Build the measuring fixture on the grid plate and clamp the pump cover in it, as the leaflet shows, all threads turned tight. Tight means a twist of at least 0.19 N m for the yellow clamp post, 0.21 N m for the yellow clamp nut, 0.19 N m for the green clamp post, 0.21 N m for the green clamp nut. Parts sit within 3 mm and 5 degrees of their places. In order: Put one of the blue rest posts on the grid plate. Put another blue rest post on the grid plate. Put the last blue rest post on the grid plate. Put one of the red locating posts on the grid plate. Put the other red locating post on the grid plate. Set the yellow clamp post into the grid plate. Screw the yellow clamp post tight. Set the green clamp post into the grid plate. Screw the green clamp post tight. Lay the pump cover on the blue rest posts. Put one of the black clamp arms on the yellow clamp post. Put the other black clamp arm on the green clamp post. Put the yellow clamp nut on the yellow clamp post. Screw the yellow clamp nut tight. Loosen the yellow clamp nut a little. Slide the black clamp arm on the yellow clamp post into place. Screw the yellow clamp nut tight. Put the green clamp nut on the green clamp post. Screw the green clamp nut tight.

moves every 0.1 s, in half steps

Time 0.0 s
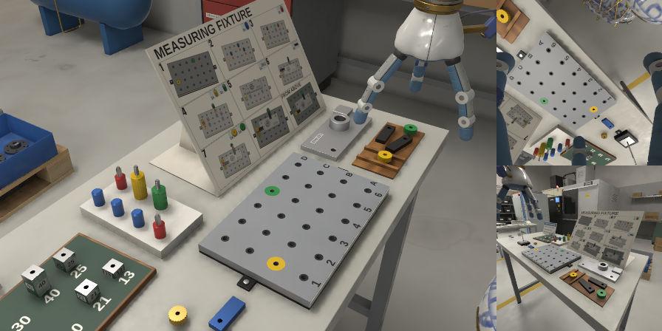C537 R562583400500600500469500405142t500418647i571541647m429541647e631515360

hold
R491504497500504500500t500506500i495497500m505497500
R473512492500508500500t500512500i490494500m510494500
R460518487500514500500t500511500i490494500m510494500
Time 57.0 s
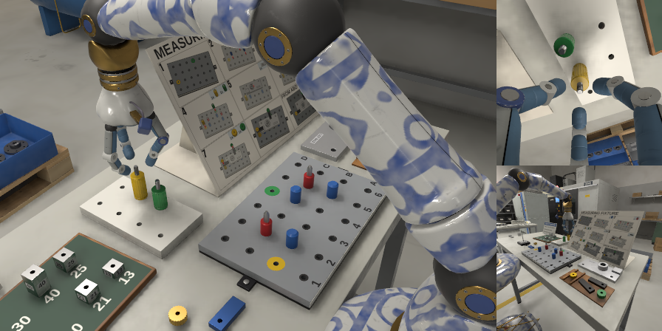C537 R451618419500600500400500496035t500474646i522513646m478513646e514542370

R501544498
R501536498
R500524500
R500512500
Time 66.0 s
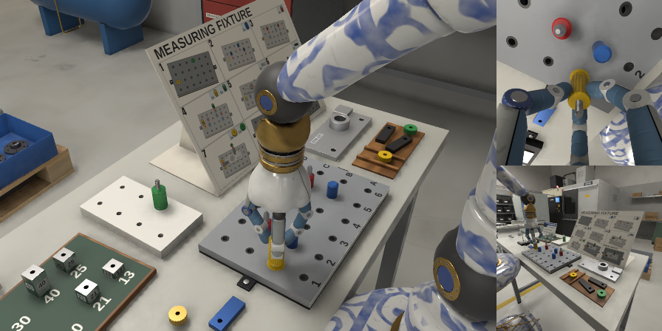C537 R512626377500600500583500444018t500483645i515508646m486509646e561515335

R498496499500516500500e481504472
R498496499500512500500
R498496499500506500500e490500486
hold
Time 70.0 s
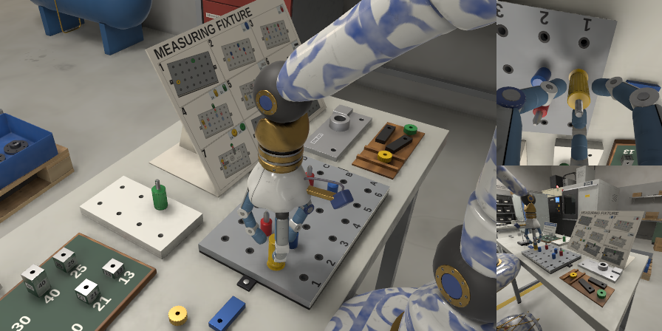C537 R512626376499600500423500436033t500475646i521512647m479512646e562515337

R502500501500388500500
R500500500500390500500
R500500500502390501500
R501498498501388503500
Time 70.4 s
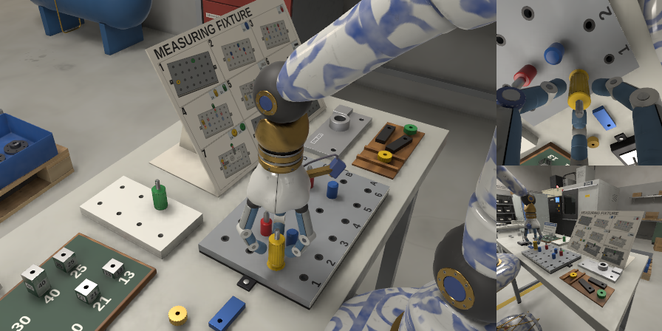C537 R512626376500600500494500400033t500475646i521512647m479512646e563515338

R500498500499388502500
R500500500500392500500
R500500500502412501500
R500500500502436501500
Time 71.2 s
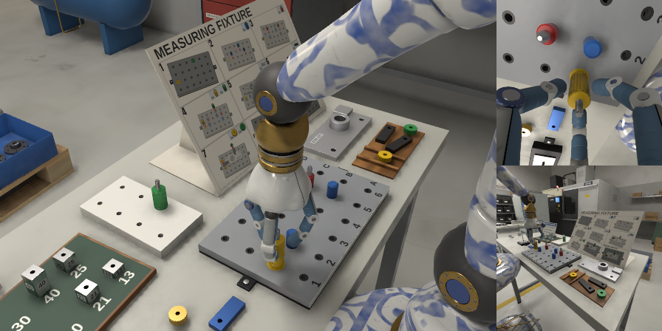C537 R512626376500600500568500427033t500475646i521512647m479512646e563515338

R500500500500504500500t500502500i498499500m502499500
R500500500500510500500t500504500i496497500m504498500
R500500500500520500500
R500500500500534500500t500504500i496497500m504498500
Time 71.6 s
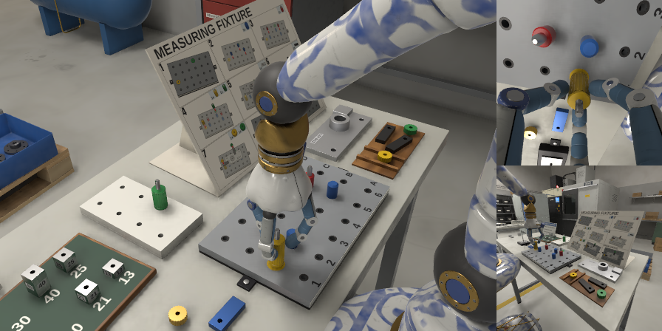C537 R512626376500600500560500420026t500479646i518510647m482511646e563515338

R500500500500556500500t500504500i496498500m504498500
R500498500500574500500t500504500i496498500m504498500
R500498500498590499500t500499500i500501500m504497500
R500500500498600499500t500504498i493497497m504497498
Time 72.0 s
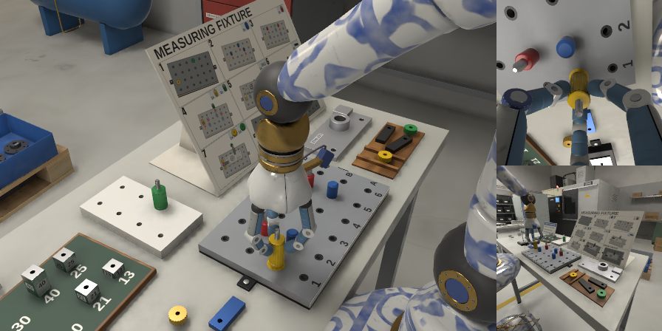C537 R512626376500600500507500400022t500480647i517509647m485510647e563515338

R500500500499604497500t500513494i483491491m514491492
R500500500501604498500t500520490i475486484m522486485
R500500500500606500500t500521489i474485482m525485482
R500498500500606500500m524485483e495500492
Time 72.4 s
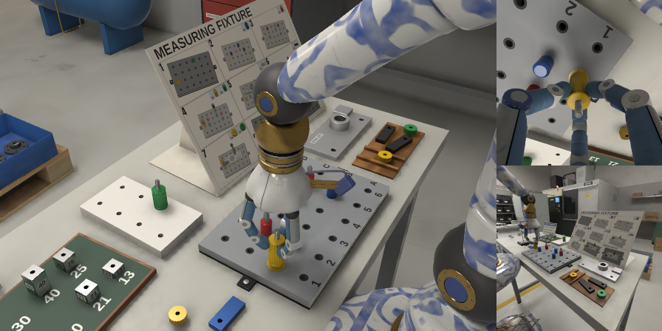C537 R512626376500600500435500424018t500482646i515508646m486509646e563515338

R500498500498606499500i475486483
R500498500498606499500
R502498501498606499500
R500498500498606499500
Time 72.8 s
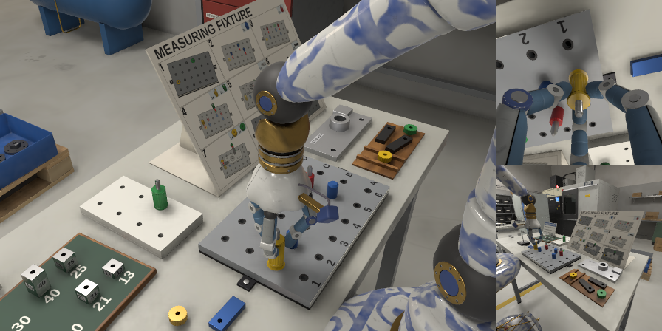C537 R512626377500600500400500491018t500482646i515508646m486509646e562514337

R500498500498606499500
R501498498499606497500
R501498498501606498500
R501498498500606500500
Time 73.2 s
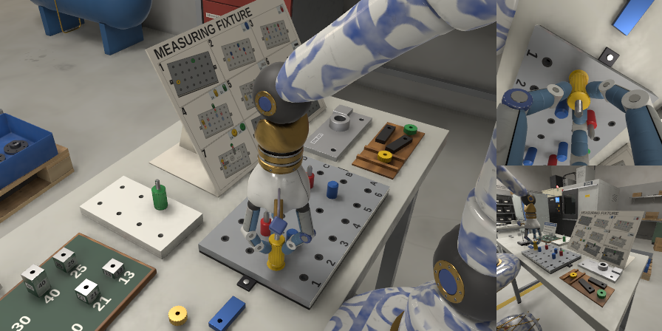C537 R512627377500600501423500564018t500482646i515508646m486509646e562514337

R501498498498608499500
R500498500498606499500
R501498498498604499500
R501498498500606500500e495502490
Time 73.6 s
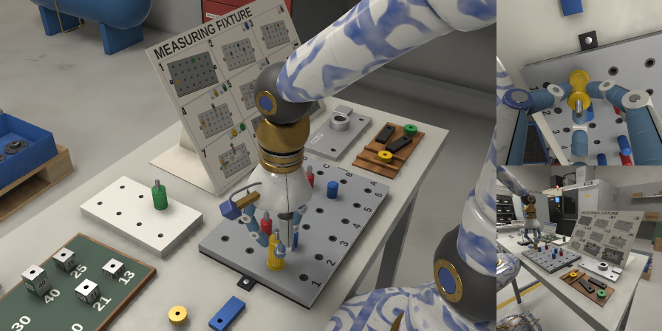C537 R512627377500600500490500599018t500483646i515509646m486509646e562514337

R499498497498608499500
R499498497498606499500
R498498499498604499500
R498498499498606499500i476484483
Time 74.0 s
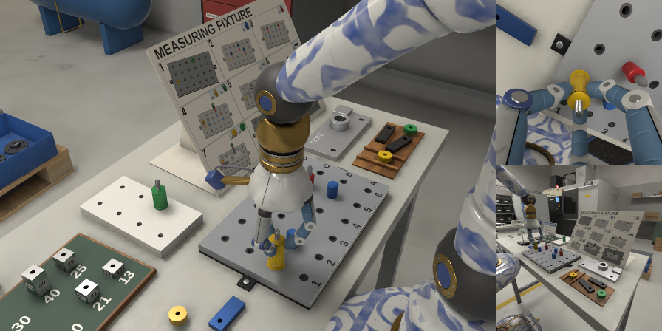C537 R512627377500600500563500578018t500483646i515509646m486509646e561515336

R498496499500606500500
R498496499500606500500e494502487
R498496499498606499500
R498496499498606499500
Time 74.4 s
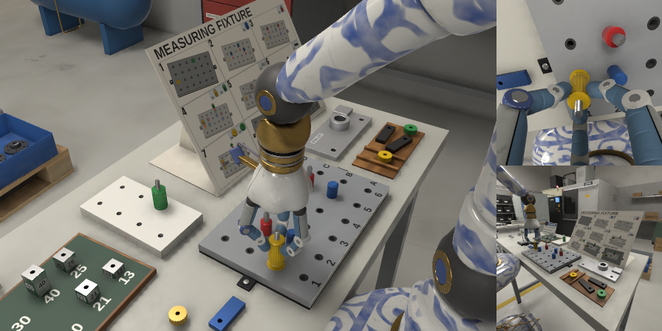C537 R512627377500600500599500512018t500483646i515508646m486509646e560515334

R498496499498606499500
R498496499500602500500e490502486
R498496499500584500500
R498496499500562500500m523484483
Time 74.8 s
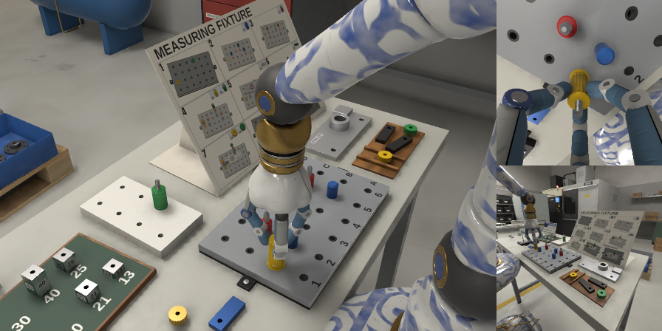C537 R512627376500600500585500447018t500483646i515508646m486509646e559515332

R497496501498534499500
R497496501500512500500
Rt500518491i478486485m521485485
R498496499t500520489i476485483m524484482
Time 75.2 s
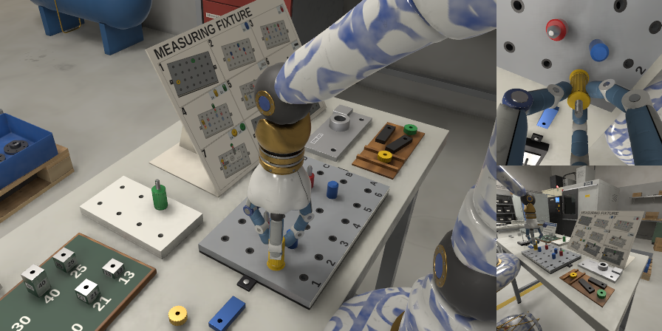C537 R512627376500600500579500439018t500482646i515508646m486509646e558515332

Rt500515493i481488488m518487488
R498496499499494502500t500505498i493496497m507495497
R497496501499488502500t500499500i501500500m499500500
R497496501500470500500i501500500m499501500
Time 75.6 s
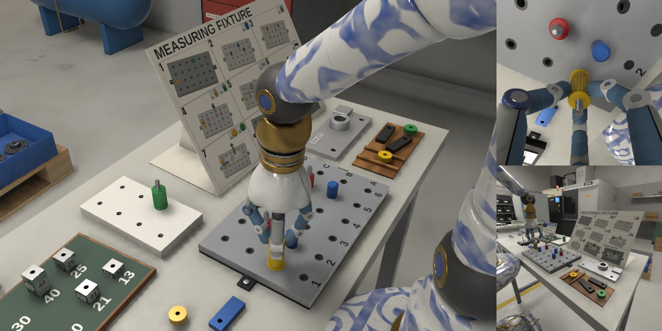C537 R512627376500600500583500444022t500481646i517510647m484510647e559515332

R498498499500450500500t500498499i501500499m499501499
R500500500500426500500i501500499m499501499
R500500500502406501500t500495500i504502499m496502500
R500500500502396501500i504502500m495502501
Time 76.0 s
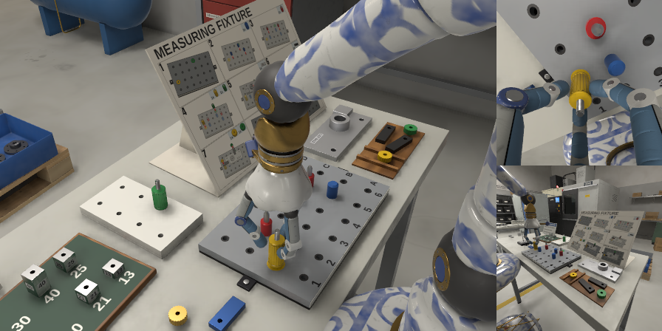C537 R512626376500600500600500499028t500478646i519511646m482511646e560515334

R500500500502396501500t500497501m496502500
R502500501499396502500m498501500
R500500500499396502500
R500500500502394501500
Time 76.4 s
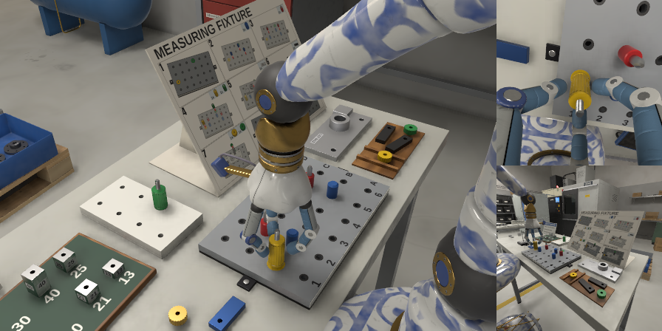C537 R512626376500600500573500568033t500476647i521512647m479512646e561515335

R500500500502396501500
R500500500500396500500
R500500500500394500500
R500500500501394503500
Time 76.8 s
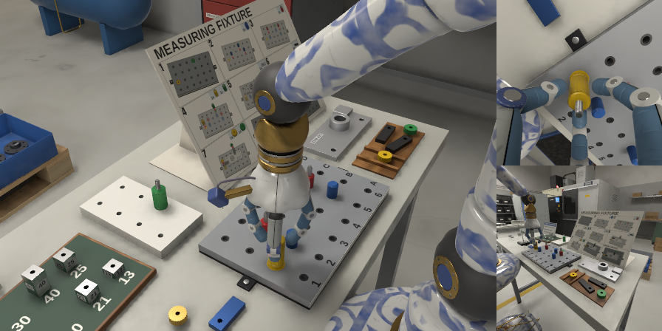C537 R512627376500600500504500600033t500476647i521512647m479512646e561514336

R500500500501396503500
R502500501502396501500
R500500500500396500500
R500500500500394500500
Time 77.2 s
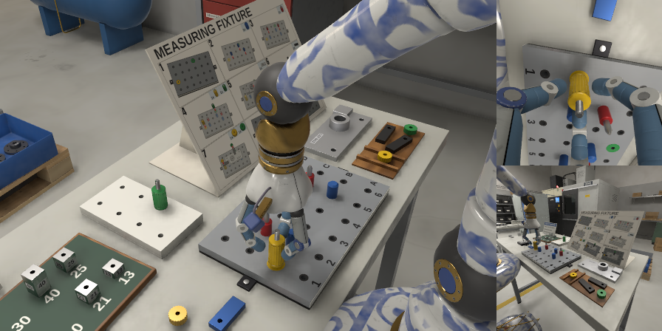C537 R512627376500600500434500575033t500476647i521512647m479512646e562514337

R500500500500394500500
R500500500502396501500
R500500500501396503500
R500500500500396500500
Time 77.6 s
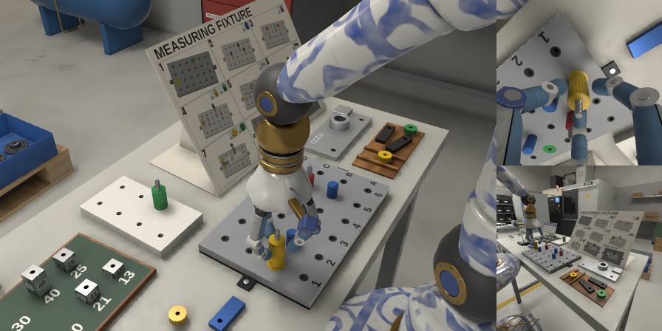C537 R512627376500600500400500508033t500476647i521512647m479512646e562514337

R500498500500394500500
R500498500502394501500
R502500501501396503500
R500500500500394500500
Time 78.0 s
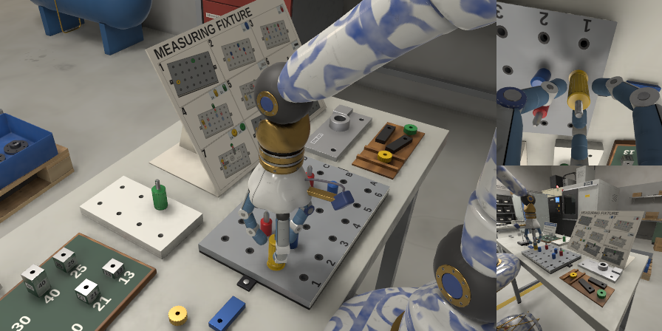C537 R512626376500600500417500444033t500476647i521512647m479512646e562514337

R500500500500398500500
R500500500502416501500
R500500500502438501500
R500500500500466500500
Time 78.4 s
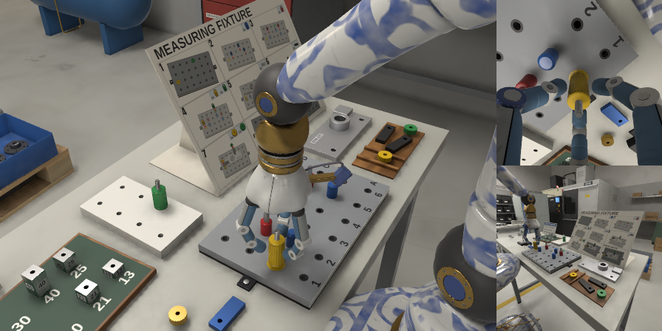C537 R512627376500600500468500405033t500476647i521512647m479512646e562514338

hold
hold
hold
R500498500500504500500t500505500i496498500m504497500
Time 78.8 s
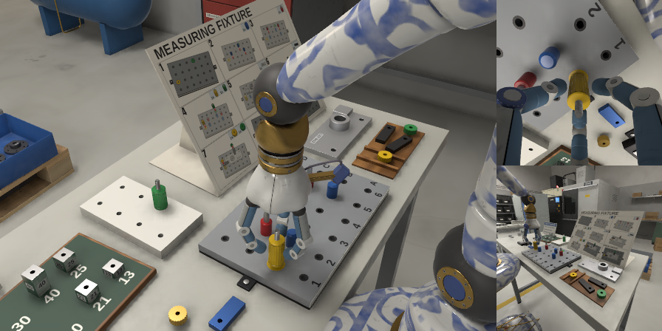C537 R512627376500600500470500405033t500476647i521512647m479512646e562514338

R500498500500508500500
R500500500500520500500t500505500i496498500
R500500500500534500500t500505500i496497500m504498500
R500500500500556500500t500500499i496497500m504498500
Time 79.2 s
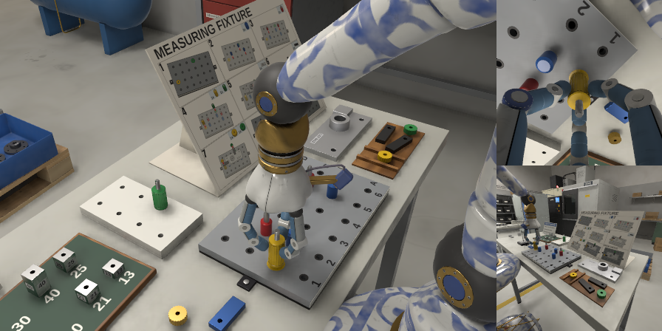C537 R512626377500600500452500412022t500481647i517510647m484510647e562514338

R500500500500574500500t500499500i496497500m504498500
R500500500498588499500t500506498i495498498m505497498
R500500500498600499500t500515494i485493491m514490491
R500500500498606499500t500522489i476489484m523485484
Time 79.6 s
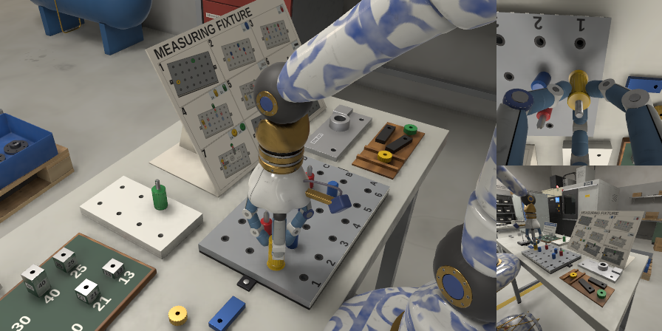C537 R512627376500600500412500453020t500482647i516508647m485510647e562514338

R500500500501606498500t500523488i474487483m525483482
R500498500501606498500t500522488i475487483m524483482e495502492
R500498500498606499500
R500498500498606499500
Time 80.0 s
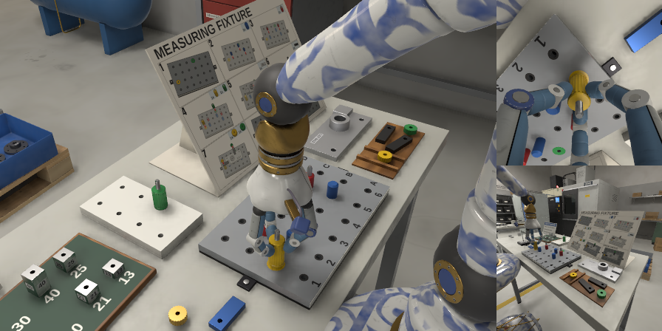C537 R512627376500600500407500537018t500483646i515508646m486510646e562515337

R500498500498606499500
R500498500500608500500
R500498500500608500500
R500498500498608499500
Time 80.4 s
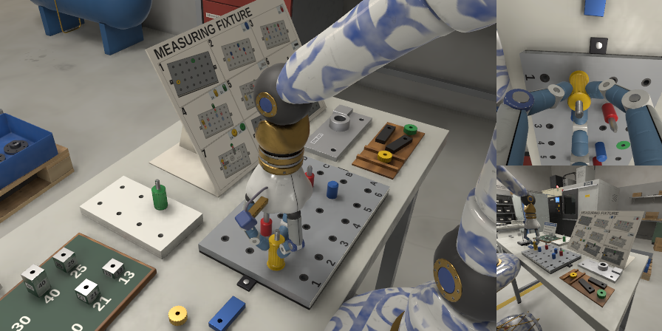C537 R512627376500600500452500588018t500483646i515508646m486510646e562515337

R500498500498606499500
R500498500498606499500
R500498500500606500500m523482482
R500498500498606499500
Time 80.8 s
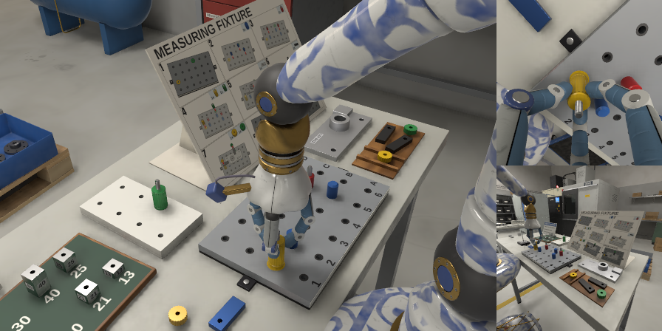C537 R512627377500600500537500593018t500483646i515508646m486509646e561515336

R501498498498608499500e493500489
R499498497499606497500
R499498497501606498500
R500498500500606500500
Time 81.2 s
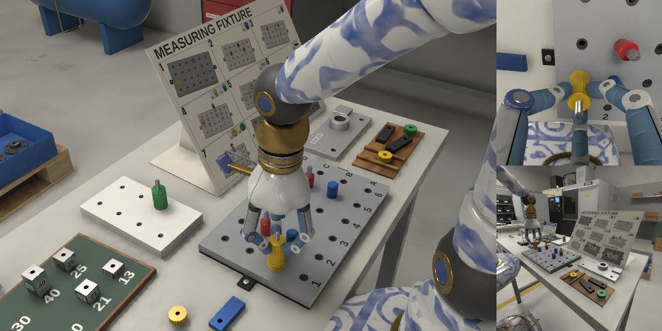C537 R512627377500600500592500540018t500483646i515508646m485510646e560515335

R501496498498604499500
R498496499498586499500
R498496499500562500500t500521489i475488483m523481482
R499496497500534500500
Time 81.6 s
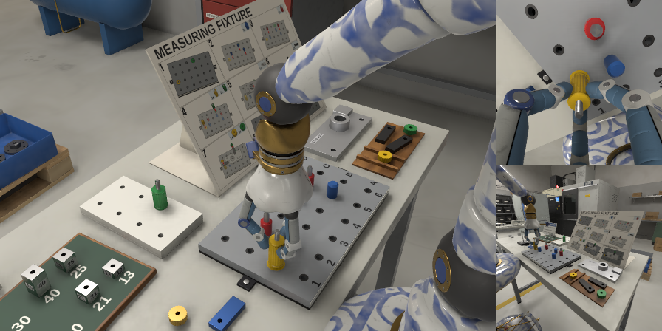C537 R512627377500600500599500485018t500483646i515508646m485509646e560515335

hold
hold
hold
R500500500500500500500
hold
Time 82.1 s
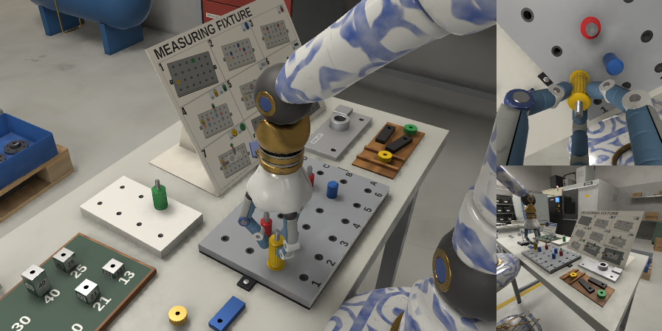C537 R512627377500600500598500482018t500483646i514508646m485509646e560515335

hold
hold
R500500500500500500500
hold
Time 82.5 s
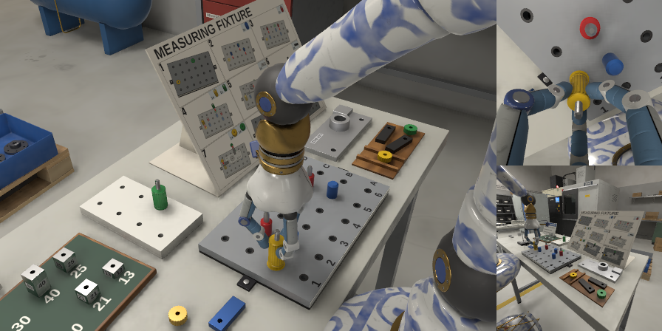C537 R512627377500600500598500482018t500483646i514509646m485509646e560515335

hold
hold
R499498497500494500500t500515493i483491490m518486489
R499496497500486500500t500504498i495497497m505496497
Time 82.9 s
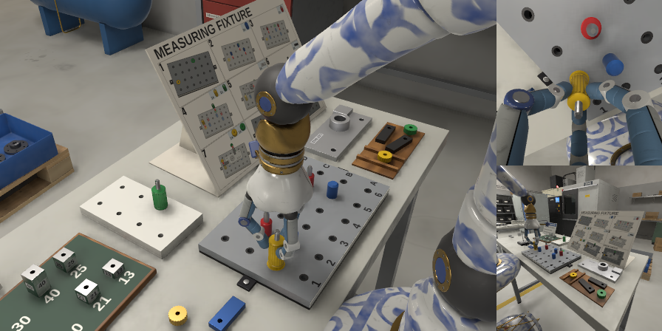C537 R512627377500600500599500485019t500483646i514509646m484509646e560515335

R499496497500470500500t500499500i501500500m500501500
R499498497500450500500t500499500i501500500m499501500
R498498499500422500500t500498500i501500500m499501500
R500500500499400502500t500498499i501500499m498501499
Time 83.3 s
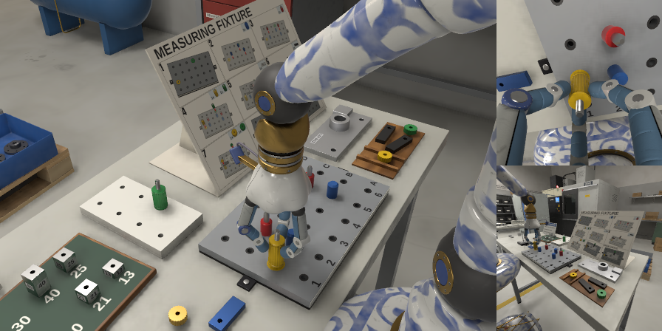C537 R512627377500600500596500529024t500480647i517511647m482510647e560515335

R500500500501390503500t500495499i504501499m496503499
R500500500502386501500t500496500i505501500
R500500500502386501500m497502501
R500500500500386500500i502501501
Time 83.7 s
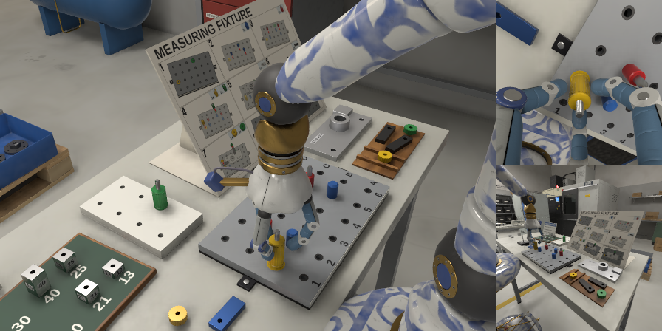C537 R512627376500600500543500590032t500476646i521512646m479512646e561514336

R500500500499386502500t500499500
R500500500501388503500
R502500501502388501500
R500500500502386501500
